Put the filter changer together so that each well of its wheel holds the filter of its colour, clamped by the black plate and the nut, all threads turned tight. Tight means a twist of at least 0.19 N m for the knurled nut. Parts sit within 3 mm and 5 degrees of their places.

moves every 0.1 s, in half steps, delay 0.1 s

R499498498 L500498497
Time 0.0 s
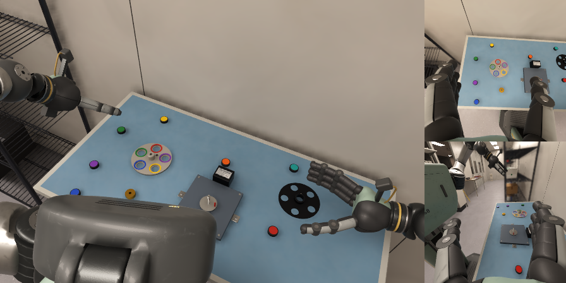C549 R556649341405509530530501595126t500425645i523574647m500574647r477574647e611669247 L427639404530573561589502454126t500576645i523426647m500426647r477426647e348612321

R499494498 L499494498
R500486497e500486500 L499486498e501486502
R499472496e500470500 L499472496e500472500
R499458496e500460500 L499458496e500460503
R497450497e501458504 L499450496e503454503
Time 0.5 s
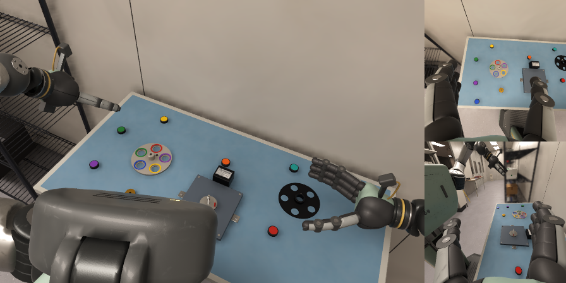C549 R556643341405509530530502595126t500425645i523574647m500574647r477574647e611664247 L427634404530573561589502454126t500576645i523426647m500426647r477426647e348606320

R499450498e501458504 L499450498e503454503
R500458497e500460503 L499458498e501460502
R500460497e500460503 L499460498e500460503
R499458498e500458500 L500460497e500458503
R499458498e500458500 L500458497e500458503
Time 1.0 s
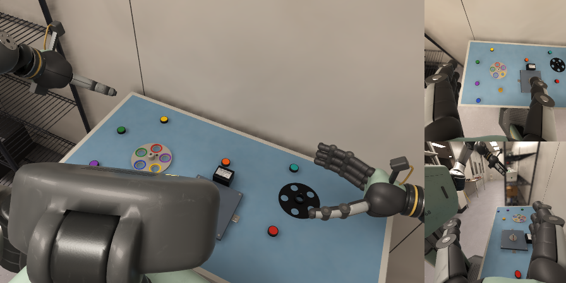C549 R556632341405509530530502595126t500425645i523574647m500574647r477574647e611655248 L427623404530573561589502454126t500576645i523426647m500426647r477426647e348597321

R499460496e500460500 L497458497e501460502
R500458497e500460500 L497458497e501460502
R500460497e500462503 L500460497e500462503
R499460498e500462503 L500460497e500460503
R499460498e500460500 L499460498e501460502
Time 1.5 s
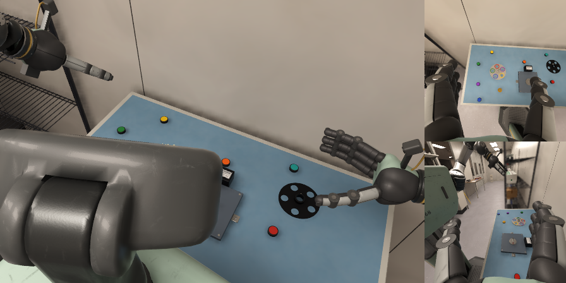C549 R556621341405509530530502595126t500425645i523574647m500574647r477574647e611644248 L427612404530573561589502454126t500576645i523426647m500426647r477426647e348586321

R499464496e500462500 L497464497e500462500
R499466496e499462498 L499466496e498464501
R497474497e499466498 L500474497e497468503
R499488498e499482498 L500488497
hold
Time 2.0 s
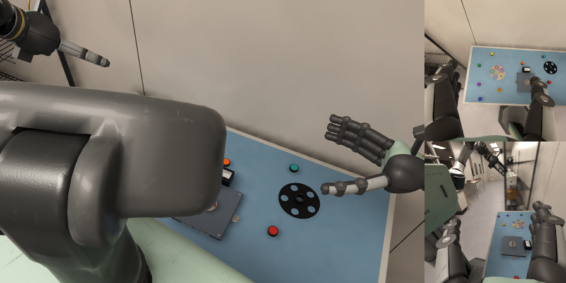C549 R556613341405509530530501595126t500425645i523574647m500574647r477574647e611634247 L427603404530573561589502454126t500576645i523426647m500426647r477426647e348576320

R500498497
hold
hold
hold
B499506502
B497518507
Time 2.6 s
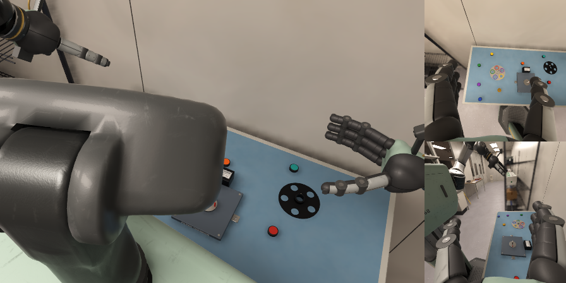C549 R556613341405509530530502595126t500425645i523574647m500574647r477574647e611633247 L427603404530573561589502454126t500576645i523426647m500426647r477426647e348576320

B494532514
B492544519
B490552522
B489555523
B489555523
